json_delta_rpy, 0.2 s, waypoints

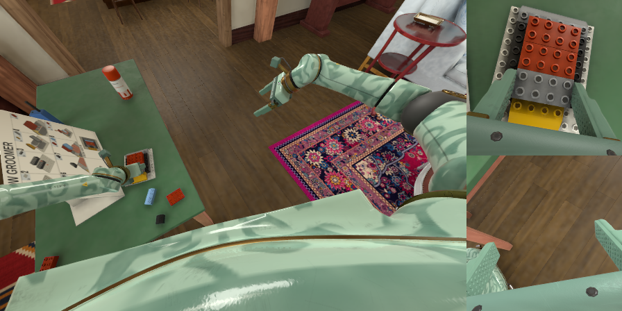R 566 -235 224, 30 57 -76, 89 -46 0, 110. L 489 326 51, 58 6 -81, 9 -100 0, 62. Base. Camera 112 -16 686, 47 -11 -88, -23 -97 0

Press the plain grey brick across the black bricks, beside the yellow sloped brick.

{"right": {"position": {"x": 1.0, "y": 0.1, "z": -0.7}}, "left": {"position": {"x": 0.4, "y": 0.7, "z": -13.1}, "rotation": {"roll": -0.2, "pitch": 0.7, "yaw": 0.0}, "grip": 0.47}, "base": {"forward": -0.1, "left": 0.4, "turn_left": 0.0}}
